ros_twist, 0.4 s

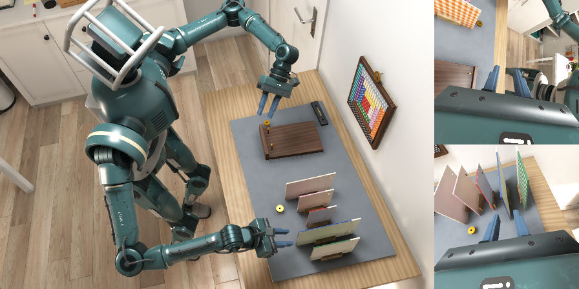R 573 -292 118, 74 34 -58, 41 -91 0, 30. L 451 81 274, -25 -68 -69, -84 -19 50, 30. Base. Camera 561 -698 1237, -21 53 -82, 97 21 -11

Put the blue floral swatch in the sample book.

right_twist: {linear: {x: 0.062, y: 0.028, z: -0.064}, angular: {x: 0.00, y: 0.00, z: -0.01}}
right_gripper: {position: 0.014}
left_twist: {linear: {x: 0.000, y: 0.000, z: 0.000}, angular: {x: 0.00, y: 0.00, z: 0.00}}
left_gripper: {position: 0.030}
cmd_vel: {linear: {x: 0.000, y: 0.000}, angular: {z: 0.000}}
